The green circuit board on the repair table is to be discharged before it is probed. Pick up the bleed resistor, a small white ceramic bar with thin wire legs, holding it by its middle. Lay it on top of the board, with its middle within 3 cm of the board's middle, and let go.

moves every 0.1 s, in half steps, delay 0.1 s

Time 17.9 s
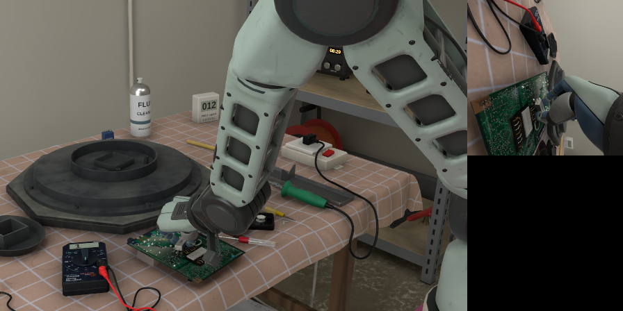C521 R484632494510579560404491528005t510527605i513552606m505537556r492535549l482534545e523511405

Rt502491500i500507500m500500502r500500502l500500501
Rt502491500m500501503r500500503l500500503
Rt503493499m500501503r500500503
Rt503495499i499501500m500499504
R497502499r500500502l500500501
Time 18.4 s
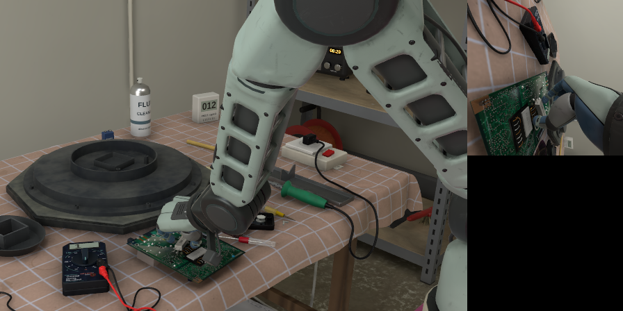C521 R484632494510579560404491528018t511518604i513559606m506538559r492535552l482534547e523510405

R499494498t503499500m500499503l500500501
R499482498t501501501
R500466500t499503501r500500501l500500501
R502448499
R508430498t499503500r500499501
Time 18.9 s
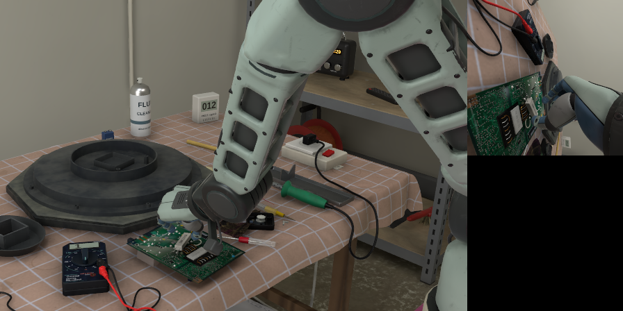C521 R485626494510579560404491528017t513518605i512559606m506536562r492535554l482534549e528507405

R513420494l500499501
R517424494
R520436495
R516458495l501500500
R510476496
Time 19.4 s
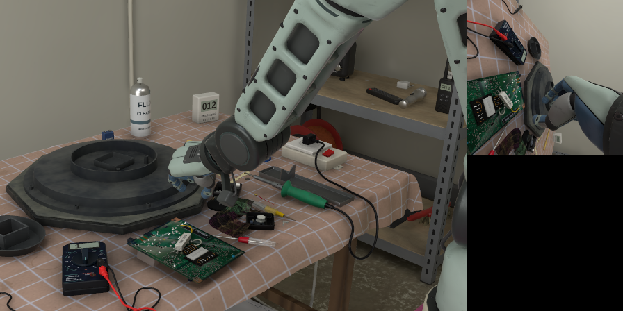C521 R490606492510579560404491527015t513520604i512559606m506536562r492534555l482533550e549494402

R503492498
hold
hold
hold
hold
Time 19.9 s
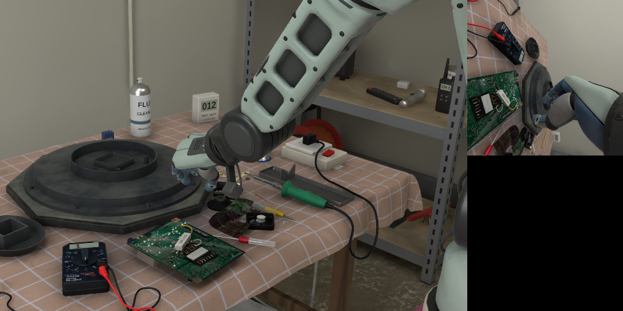C521 R491604492510579560404491528015t513520604i512559606m506536562r492534555l482533550e553493400

hold
hold
hold
hold
hold
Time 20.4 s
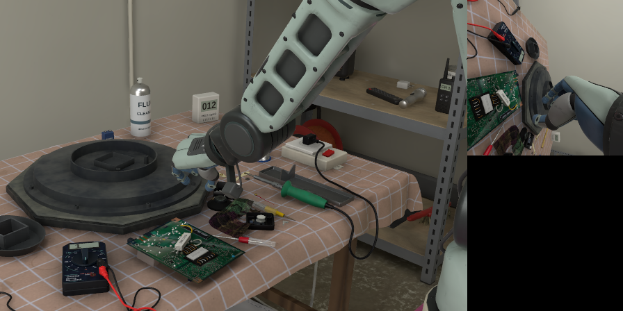C521 R491604492510579560404491528015t513520604i512559606m506536562r492534555l482533550e553493400

done
